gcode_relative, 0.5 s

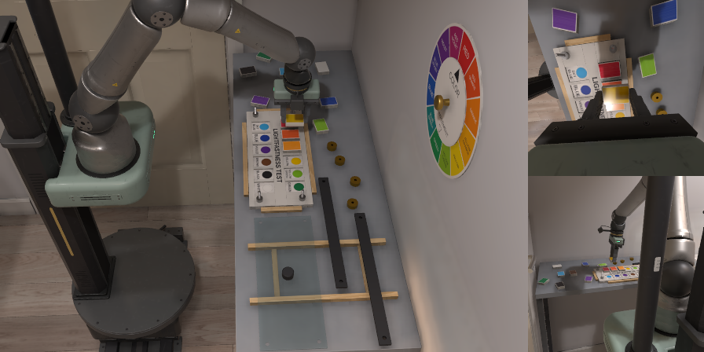R 529 63 80, 0 11 -99, 100 -3 0, 47. Base. Camera 406 -1027 1103, 3 66 -75, 100 -4 0

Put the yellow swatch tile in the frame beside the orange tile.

G91 G1 X-8.5 Y-83.6 Z-29.8 A0.0 B-0.2 C1.9 S36.8
